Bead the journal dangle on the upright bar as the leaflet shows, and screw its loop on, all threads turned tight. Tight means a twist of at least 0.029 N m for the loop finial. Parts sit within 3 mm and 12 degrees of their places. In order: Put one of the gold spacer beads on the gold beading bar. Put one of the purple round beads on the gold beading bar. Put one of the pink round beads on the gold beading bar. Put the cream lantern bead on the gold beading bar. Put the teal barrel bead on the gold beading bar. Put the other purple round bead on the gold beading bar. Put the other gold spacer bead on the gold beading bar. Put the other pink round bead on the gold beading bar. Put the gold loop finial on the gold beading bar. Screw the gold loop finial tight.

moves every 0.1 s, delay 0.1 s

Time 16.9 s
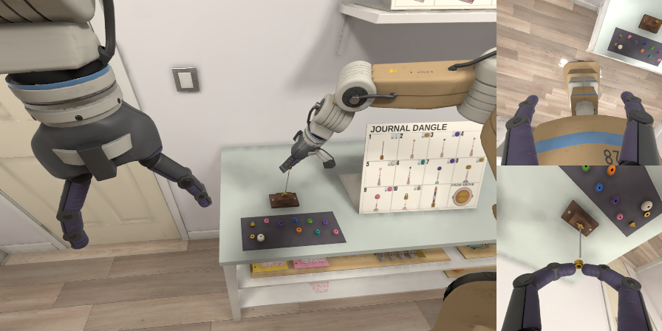C543 R531610367475593528425500433007t500487630i500511631e592528320 L466555287500600500592500538126t500575646i500426647e425484248

hold
R499500498
R499501497
R499502497
R500503498
R500504498
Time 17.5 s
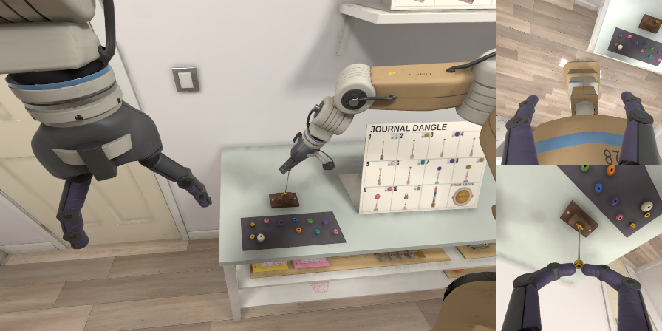C543 R531611367475593528425500433007t500487630i500511631e592529321 L466555287500600500592500538126t500575646i500426647e425484248

R500505498
R500507498
R500511498
R499518499
R499525499e494512504
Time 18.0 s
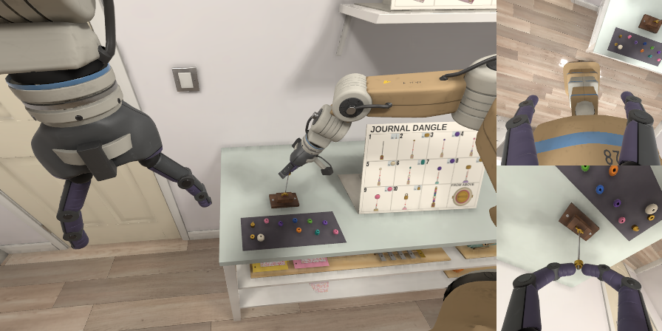C543 R531618367475593528425500434007t500487630i500511631e591532321 L466555287500600500592500538126t500575646i500426647e425484248

R499533498e494516504
R500537498500500501500e494518504
R500534498
R500528499t500503498i500496498
R500518499
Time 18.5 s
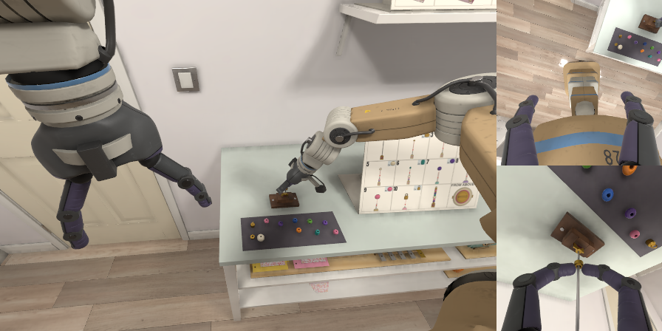C543 R531636367475593527425499433007t500487630i500511631e588541323 L466555287500600500592500538126t500575646i500426647e425484248

R499510498
R499504498t500501500i500499500
Rt500499500i500501500
Rt500496500i500503500
Rt500494501i500506500
